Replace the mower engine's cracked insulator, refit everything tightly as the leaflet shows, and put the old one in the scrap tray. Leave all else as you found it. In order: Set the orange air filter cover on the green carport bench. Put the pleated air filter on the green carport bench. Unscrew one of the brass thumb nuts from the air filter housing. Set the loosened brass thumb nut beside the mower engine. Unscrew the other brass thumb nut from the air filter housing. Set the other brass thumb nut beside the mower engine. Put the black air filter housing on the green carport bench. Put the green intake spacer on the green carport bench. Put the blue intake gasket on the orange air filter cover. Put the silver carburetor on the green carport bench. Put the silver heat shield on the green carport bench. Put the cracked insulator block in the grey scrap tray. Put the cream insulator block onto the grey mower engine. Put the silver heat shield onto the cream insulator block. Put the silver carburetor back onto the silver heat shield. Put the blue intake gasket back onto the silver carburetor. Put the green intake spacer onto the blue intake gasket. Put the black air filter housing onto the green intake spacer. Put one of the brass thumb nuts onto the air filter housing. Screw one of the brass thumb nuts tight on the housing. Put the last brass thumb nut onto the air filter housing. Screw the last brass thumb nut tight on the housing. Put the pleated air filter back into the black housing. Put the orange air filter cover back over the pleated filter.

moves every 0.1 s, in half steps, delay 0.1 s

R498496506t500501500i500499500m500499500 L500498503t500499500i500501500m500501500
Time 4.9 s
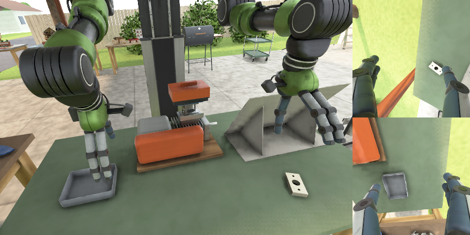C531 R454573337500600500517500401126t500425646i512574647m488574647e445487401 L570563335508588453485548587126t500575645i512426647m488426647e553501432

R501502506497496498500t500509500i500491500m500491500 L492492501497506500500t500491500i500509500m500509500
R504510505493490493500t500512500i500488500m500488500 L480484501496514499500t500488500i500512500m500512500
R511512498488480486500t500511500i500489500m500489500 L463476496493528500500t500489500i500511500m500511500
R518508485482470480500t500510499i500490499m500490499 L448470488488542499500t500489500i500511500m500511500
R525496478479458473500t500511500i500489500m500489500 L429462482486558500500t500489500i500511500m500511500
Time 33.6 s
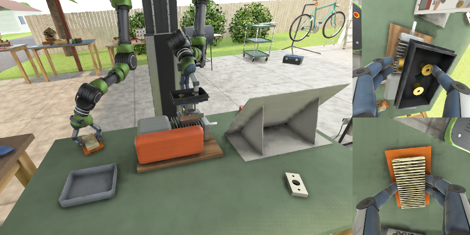C531 R391627420501600501580499559049t500467645i512533646m488532646e427557513 L514576427510597476536474410076t500548646i512454647m488454647e532556532

Rt500497500i500503500m500503500 L515500545
Rt500497500i500504500m500504500 L497500547
Rt500493500i500507500m500507500 L479498541t500492500
Ri500505500m500508500 L460498526
Rt500496501 L450498509t500491500
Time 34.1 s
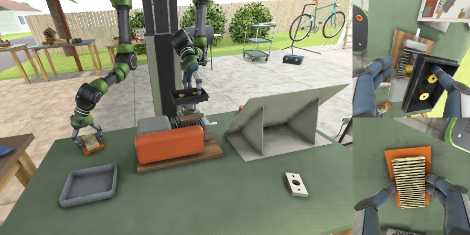C531 R391627420501600501580499560058t500462645i512537646m488537646e427557513 L517576434510597476537474411079t500550646i512454647m488454647e534557538

Rm500502500 L450498487t500495499
Ri500501500 L461500468
Rm500499500 L484498460t500503500
L506498460t500506501
L526498469t500507501
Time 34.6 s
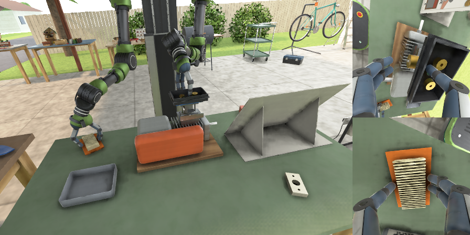C531 R390627420501600501580499559067t500458646i512542646m488542646e427557513 L509576431510597476536474410069t500540645i512454647m488454647e531556534

R502496504 L540498481t500507500
R500484503m500498500 L547498499t500507500
R502466501i500499501 L547498516t500506500
R503434502m500499500 L535498534t500502500
R505406503 L518498544t500499500
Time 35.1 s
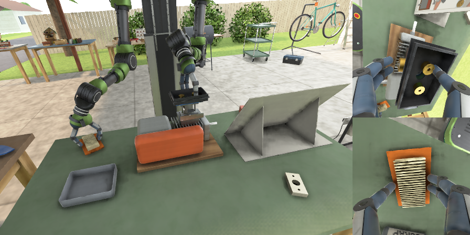C531 R390625420501600501580499560066t500458646i512541646m488541646e427557513 L514576427510597476535474410079t500551646i512454647m488454647e532556533

R505380503 L498498545t500497500
R508364503500498500500 L478498538t500495500
R512354504500496500500i500500499 L463498525t500493500
R517352504501494498500 L453498508t500491500
R521352505501492498500 L449498489t500490500
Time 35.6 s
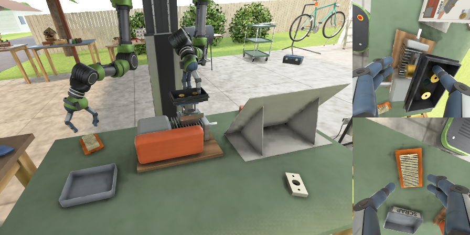C531 R392602420500600500580500560065t500458646i512540647m488541646e428557514 L516576435510597476537474411082t500554645i512454647m488454647e534557538

R525354503501488498500 L451498468
R534358500501486498500 L466502454
R544360499501482498500 L496500453t500504501
R564362503502478501500 L524498463t500507501
R582366508502474501500 L541498480t500507501
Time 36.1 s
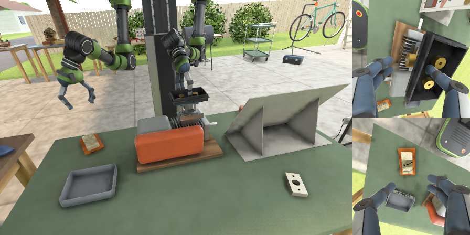C531 R397574421501600500575499566066t500458646i512541646m488541646e427556508 L508576430510597476536474410069t500540645i512454647m488454647e531556533

R600378511500468500500 L546496500t500506500
R612396510500462500500 L546498518
R625420509500456500500 L532498535
R635442509500452500500 L516498543
R640466510501450498500 L496498544t500497500
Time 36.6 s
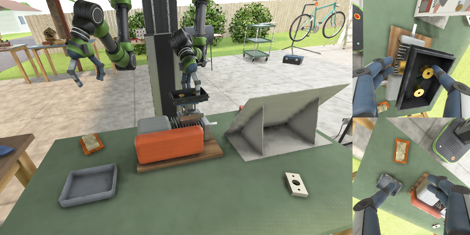C531 R416551421500600500558500581066t500458646i512541646m488541646e430553500 L516576429509597476535474410080t500551645i512454647m488454647e533557534

R637486510501452498500 L480498540t500495500
R611508509501460498500 L462498527t500493500
R580524507498470499500 L452498510t500490500
R543524505 L449496489t500490500
R516518501500492497500 L450498470t500493500
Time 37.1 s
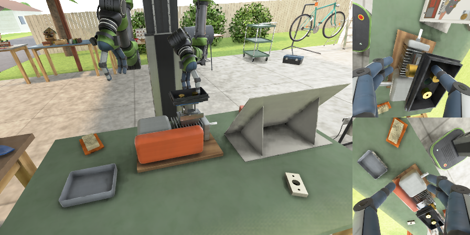C531 R442548423499600500531500595066t500458646i512541646m488541646e437553500 L516576435511597476538474411078t500549645i512454647m488454647e534557538

L466500454
L496502453t500504501
L522498464t500507501
L541498480t500508501
L546498500t500508500
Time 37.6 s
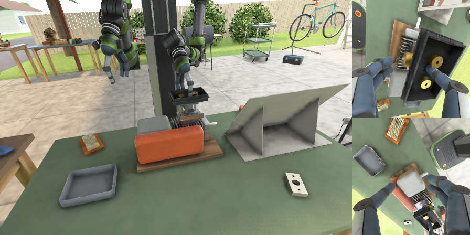C531 R442551422500600500528500596066t500458646i512541646m488541646e437554502 L509576428510597476536474410069t500541646i512454647m488454647e531556532

L546498518t500506500
L532498535
L516498543t500499500
R500498503 L496498544t500497500
L480498540t500495500
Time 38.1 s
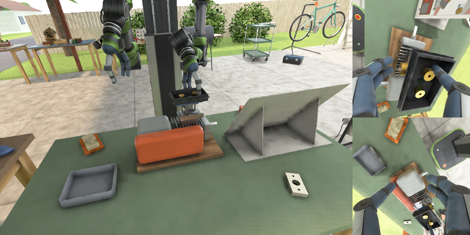C531 R444551423500600500528500596066t500458646i512541646m488541646e437554502 L517576430509597476535474410081t500553646i512454647m488454647e534557536

L463498525t500493500
L453498508t500492500
L450498487t500493500
L454498468t500497500
L478500458t500502500
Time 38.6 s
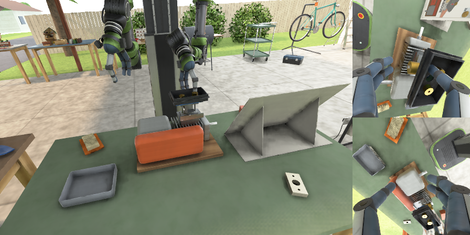C531 R444550424500600500528500596066t500458646i512541646m488541646e438554502 L512575435510596475537473411071t500543645i512454647m488454647e533557537

L503500458t500505500
L526500467t500506500
L540498481t500505500
L545498502t500504500
L542498520
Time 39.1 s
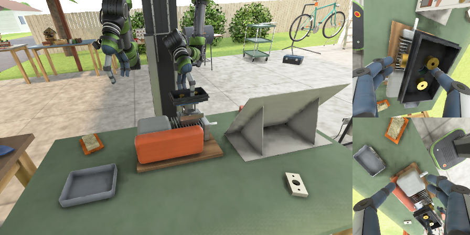C531 R443551422500600500528500596066t500458646i512541646m488541646e437554502 L511576427510597476535474410076t500547645i512454647m488454647e531556532

L528498534
L515498542
L495498543t500497501
L476498537t500496501
L461498524t500494501
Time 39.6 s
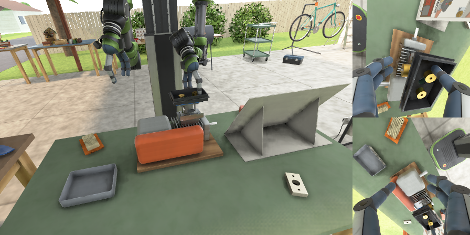C531 R444551423500600500528500596066t500458646i512541646m488541646e438554502 L517575432510597476536474410080t500552645i512454647m488454647e534557537

L454498507t500495500
L451498486
L461500468
L483500459t500504500
L504500459t500507500
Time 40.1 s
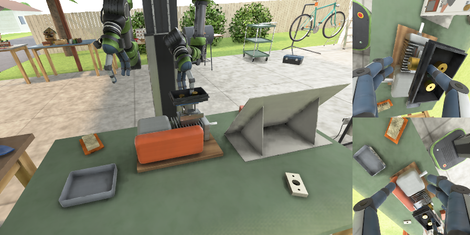C531 R443550423500600500528500596066t500458646i512541646m488541646e437554502 L510575433510596476536474411069t500540646i512454647m488454647e532557536

L527498468t500507500
L538496480t500506500
L541494490
L536490494
L522480496503500502500
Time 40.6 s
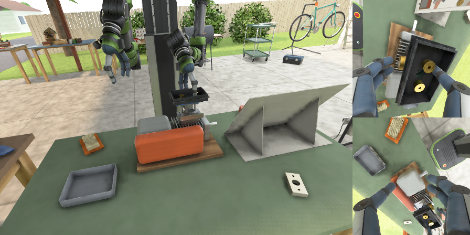C531 R443551423500600500528500596066t500458646i512541646m488541646e437554502 L513575427510597476535474410078t500550646i512454647m488454647e532556532

L512468496509500504500t500498500
L505458496519500508500
L502454497528500512500t500498500
L502456497534500514500
L501464498534500514500
